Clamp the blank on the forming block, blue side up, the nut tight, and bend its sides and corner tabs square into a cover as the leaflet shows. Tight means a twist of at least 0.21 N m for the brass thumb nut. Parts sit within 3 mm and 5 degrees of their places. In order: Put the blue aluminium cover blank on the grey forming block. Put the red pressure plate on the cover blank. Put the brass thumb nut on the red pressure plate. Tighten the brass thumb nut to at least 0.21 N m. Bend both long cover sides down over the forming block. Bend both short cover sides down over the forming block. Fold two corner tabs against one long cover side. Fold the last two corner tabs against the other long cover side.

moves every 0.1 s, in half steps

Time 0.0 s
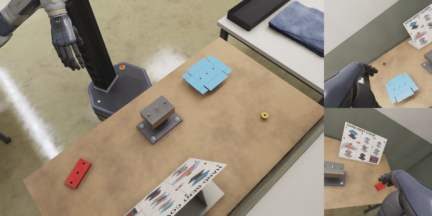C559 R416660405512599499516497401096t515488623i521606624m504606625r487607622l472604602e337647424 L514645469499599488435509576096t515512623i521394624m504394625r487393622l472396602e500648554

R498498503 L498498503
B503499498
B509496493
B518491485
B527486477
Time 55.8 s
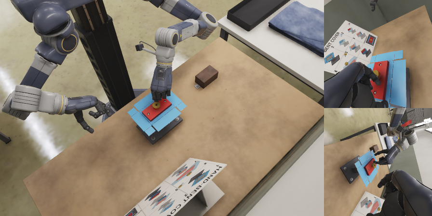C559 R434682348539585464567500574043t515507624i515587625m506543574r490540566l479539559e352689373 L483710390500600500527500596023t515483624i517433624m506456574r490460566l479461560e535694469

L520500465i498493501
L502502462i498488502
L482502470i498484502e495488472
L465502483i498481502e494490474
L452500495i499483501
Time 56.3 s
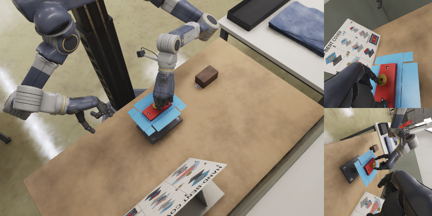C559 R435683348539585464567500574043t515507624i515587625m506543574r490540566l479539559e352689373 L484710383500600499525501597028t515483624i513423625m506456574r490460566l479461560e535691464

L449500510i501491500
L462500522i502499500
L482500529i501504500
L501500533i501508500
L516500529
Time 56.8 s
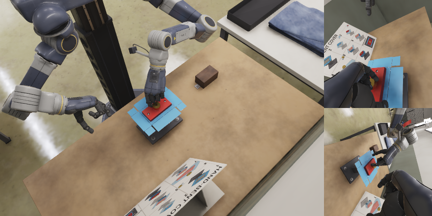C559 R434683348539585464567500574043t515507624i515587625m506543574r490540566l479539559e352689373 L476711388500600499526500596031t515483624i515418625m506456574r490460566l479461560e533693464

L528500522i500506500
L536500511i499506500
L542500493i498506500
L536498476
L524500463i497495500e504484483
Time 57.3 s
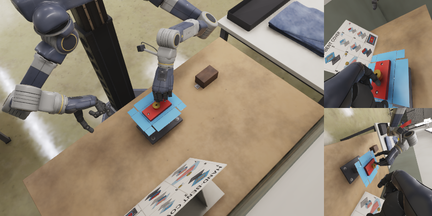C559 R434682348539585464567500574043t515507624i515587625m506543574r490540566l479539559e352689373 L485710388500600499527501596022t515483624i517435624m506456574r490460566l479461560e535694469

L503502461i497490501
L484502471i497485502
L465502483i498482502
L452500495i498482501
L444500510i500487500
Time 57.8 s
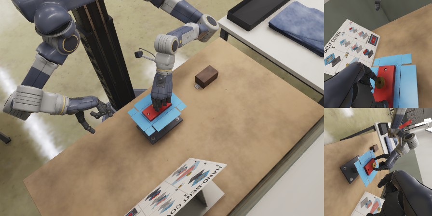C559 R434683347539585464567500574043t515507624i515587625m506543574r490540566l479539559e352689373 L480711382500600500526500597032t515483624i513416625m506456574r490460566l479461560e534691463

L454498524
L474498523i502501500
L483500517i501507500
L489500509i501508500
hold
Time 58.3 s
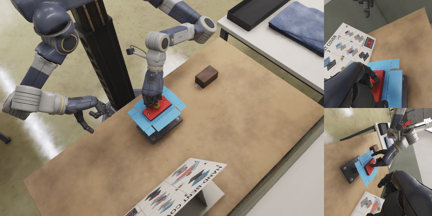C559 R434683348539585464567500574043t515507624i515587625m506543574r490540566l479539559e352689373 L474711386500600500526500596029t515483624i515421625m506456574r490460566l479461560e532693461

L496498502i500503500
hold
Li500501500
L502490504
L502476501
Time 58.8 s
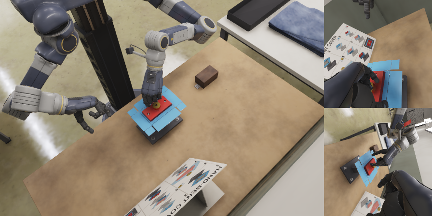C559 R434683348539585464567500574043t515507624i515587625m506543574r490540566l479539559e352689373 L474709386500600500526500596028t515483624i515423625m506456574r490460566l479461560e532692461

L504472498
L510478490
L509486487e506486492
Le505490496
hold
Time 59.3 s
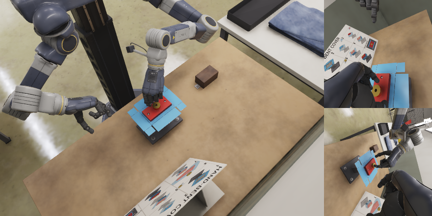C559 R434683347539585464567500574043t515507624i515587625m506543574r490540566l479539559e352689373 L475705384500600500527500596028t515483624i515423625m506456574r490460566l479461560e533688458

hold
hold
hold
L502502504
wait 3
Li500499500m500500501
Lt500507501i501491501m499499511r500501505l500500501
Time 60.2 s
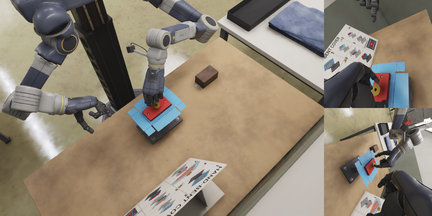C559 R434683347539585464567500574043t515507624i515587625m506543574r490540566l479539559e352689373 L475706384500600500526500596028t515483624i515423625m506456574r490460566l479461560e533689459

Lt500517501i503483501m498489532r499499525l501502514
Lt500523500i505475499m498461547r497474550l499490538
Lt500522498i505482499m498441538r496441549l495459546
Lt500514497i503490498m499448518r498441529l492433527
Li502496499m500476502r500458506l492445505
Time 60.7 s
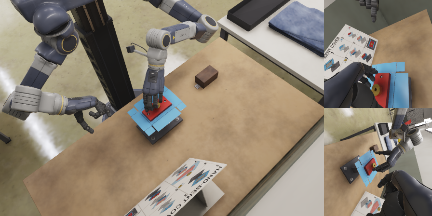C559 R434683347539585464567500574043t515507624i515587625m506543574r490540566l479539559e352689373 L475706384500600500527500596095t515510624i520397625m504403626r487412624l474425609e533689459

Lm500490499r501482498l498473494
Ll500492496
hold
Lt500498501i500501500m500501500r500500499
L502500501500492500500t500489502i500505501m500505500r500505500l500503502
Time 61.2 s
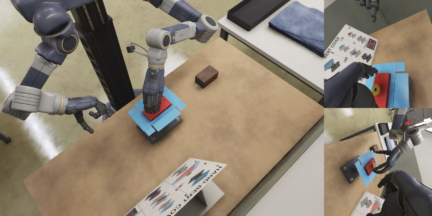C559 R434683347539585464567500574043t515507624i515587625m506543574r490540566l479539559e352689373 L475706384500600500526500596096t515512623i521395624m504394625r488394622l472396602e533689459

L504502498500478500500t500490501i500505501m500506500l500503502
L503502495500468500500i500507500m500506500r500506500
L503502495500462500500t500496500i500506500m500506500r500505500l500503502
L506504495500460500500t500494500i500505500m500506500r500505500l500504502
L506504495499458502500t500494500i500506500m500505500r500505500
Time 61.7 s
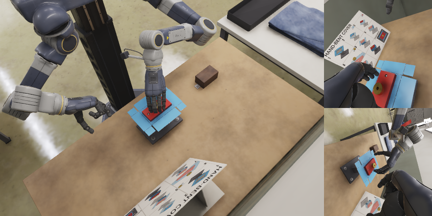C559 R434683347539585464567500574043t515507624i515587625m506543574r490540566l479539559e352689373 L477707382500600500497500600081t515500624i521405625m504403625r488402622l472401605e531689455

L506504495500458500500t500495500i500506500m500505500r500505500e487492474
L507504493500458500500t500494500i500505500m500505500r500505500l501502501
L507504493500458500500t500494500i500506500m500505500r500505500
L505504493500460500500i500506500m500505500r500505500l500502501
L503502495500464500500t500496500i500505500m500505500r500505500l500504502
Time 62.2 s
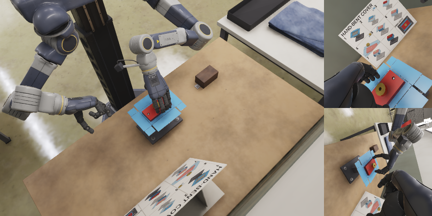C559 R434683347539585464567500574043t515507624i515587625m506543574r490540566l479539559e352689373 L478708380499600500458500591063t515491624i521414625m504411625r488410621l472404607e526688447

L505502496500468500500t500496500i500505500m500505500r500505500
L504504498501476498500t500496500i500505500m500505500r500505500l500504502
L502508501t500496500i500505500m500505500r500505500l500503501
L500510503t500496500i500505500m500505500r500505500l500504501
L500510503i500505500m500505500r500505500l500505500
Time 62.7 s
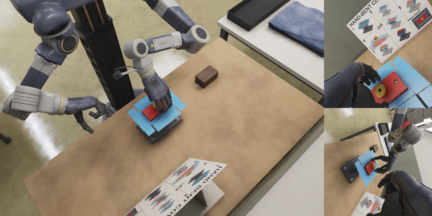C559 R434683347539585464567500574043t515507624i515587625m506543574r490540566l479539559e352689373 L479710379500600500443499582052t515486624i521421625m504418625r488417621l473411609e522689444

Lt500497500i500505500m500505500r500505500l500502500
Lt500497500i500505500m500505500r500505500
Lt500497500i500505500m500505500r500505500l499497498
Lt500497500i500505500m500505500r500505500l499497498
Lt500496500i500505500m500505500r500505500l499497498
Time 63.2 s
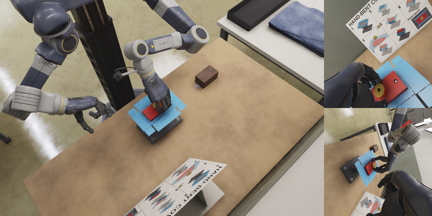C559 R434683347539585464567500574043t515507624i515587625m506543574r490540566l479539559e352689373 L479711379500600500443499582038t515481624i521429625m504426625r488426622l473417611e522689444

Lt500496500i500505500m500505500r500505500l499492498
Lt500496500i500505500m500505500r500505500
Lt500496500i499500500m500505500r500505500
L499500504t500496500i500499500m500505500r500505500
Lt500496500m500505500r500505500
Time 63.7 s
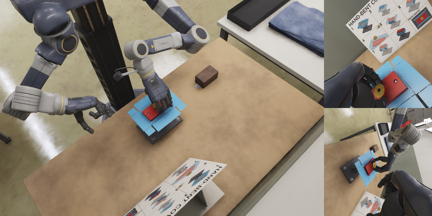C559 R434683347539585464567500574043t515507624i515587625m506543574r490540566l479539559e352689373 L479711379500600500443500582028t515476624i521432626m504433625r488433622l472410609e522689444

Lt500496500m501500500r500505500
Lt500494499i500505499m500502499
Lt501482495i499512497m500506498l500501500
Lt502474490i499516495m500509496
Lt502480493i499513496m501508497l500501500
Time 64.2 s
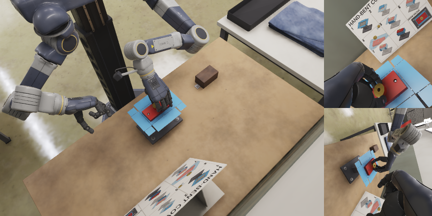C559 R434683347539585464567500574043t515507624i515587625m506543574r490540566l479539559e352689373 L479711379500600500443499582024t516472624i521433625m503434625r488438622l472411609e522689444

Lt501480493i500514496m501509497r500502500l500502501
Lt501480494
hold
Lt501478493l500499500
Lt501475492i499516496m500509497
Lt502472490i499517495m500510497
Lt502470489i498518494m501511496
L500498503500514500500t502471489
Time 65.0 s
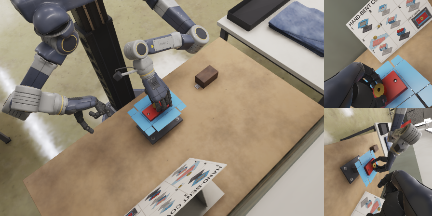C559 R434683348539585464567500574043t515507624i515587625m506543574r490540566l479539559e352689373 L479711379500600500443500582023t516472624i522433626m503434625r488440621l472412610e522689444

L500498503500538500500e529498528
L500500503499552502500
L500498503499556502500
L499498502499556502500t497471488m501509496
L497498500497556500500e526498536
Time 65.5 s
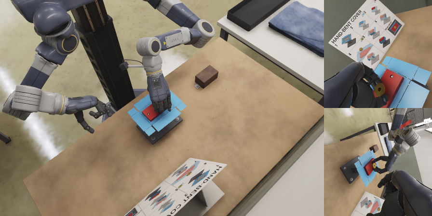C559 R434683348539585464567500574043t515507624i515587625m506543574r490540566l479539559e352689373 L480711379500600500484500599023t520472624i519432626m504436625r488440621l472412610e529690454

L497498500497542500500
Lt495471489i501520494m501508497
hold
L494498501500502500500t493471489
hold
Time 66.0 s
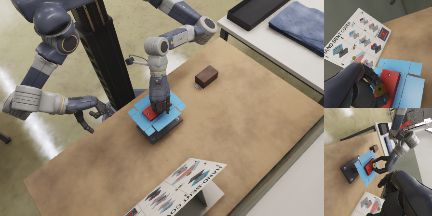C559 R434683348539585464567500574043t515507624i515587625m506543574r490540566l479539559e352689373 L480711379500600499502501600023t520472624i520432626m504437625r488440621l472412610e532690457

hold
L494498501500514500500
L494498501500534500500
L494498501500534500500
L494498501500518500500t494471488m500507497
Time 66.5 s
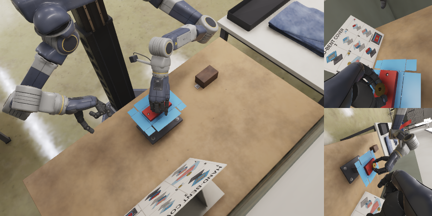C559 R434683348539585464567500574043t515507624i515587625m506543574r490540566l479539559e352689373 L480711379500600500516500599023t518472624i520432626m504437625r488440621l472412610e533689459

hold
hold
L494498501500518500500
L497498500500532500500
L497498500499524502500t494471488
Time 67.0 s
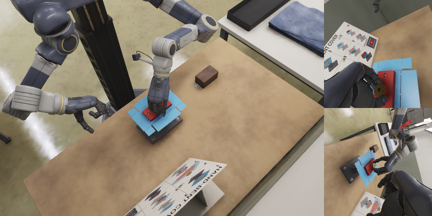C559 R434682348539585464567500574043t515507624i515587625m506543574r490540566l479539559e352689373 L480711379500600500531500595022t517472624i521433626m503437625r488440621l472412610e534689460

hold
hold
L497498500t497479493i500514496m501506498
Lt497492498i500505499m501502499l500499500
L497496500t500501500i500499500m500499500r500499500
Lt499502500i500498500m500497500r500497500l500498499
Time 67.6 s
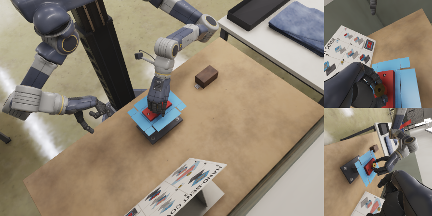C559 R434683348539585464567500574043t515507624i515587625m506543574r490540566l479539559e352689373 L480711379499600499535501594023t519473624i521433626m503436625r488440621l472412609e534689460

L499496502501502498500t499502500i500496500m500497500r500496500l500497499
L500494503501498498500t499503500i500495500m500496500r500495500l500496499
L500486503500482500500t498511500i500489500m500487500r500485500l500490496e501486491
L499478502500462500500t497520499i500483499m501485500r500479500l500488494
L497480500500438500500t498524500i500478500m501480501r500473500
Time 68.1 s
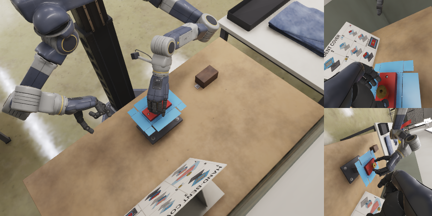C559 R434683347539585464567500574043t515507624i515587625m506543574r490540566l479539559e352689373 L479708378500600500522500598048t517485624i521421626m503423625r488425622l472402606e534687458

L493488500500420500500t499522500i500479500m501477501r500476501
L494494501500412500500t500518499i500485500m501477500r500478500l500496498e465484439
L499496502500412500500t500511498m500483499
L502496501500424500500i500494498r500492499
L500498503501442498500
